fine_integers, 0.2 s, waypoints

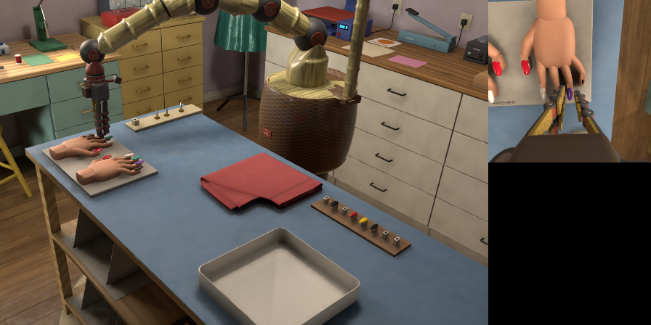R 801 -164 864, 1 0 -100, 18 -98 0, 20. Camera 1233 1491 1661, -47 -74 -49, -85 52 3
80102,-16358,86416,31254,2839,133,1978

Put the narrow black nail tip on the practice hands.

79723,-15714,89149,30858,3006,1881,2383
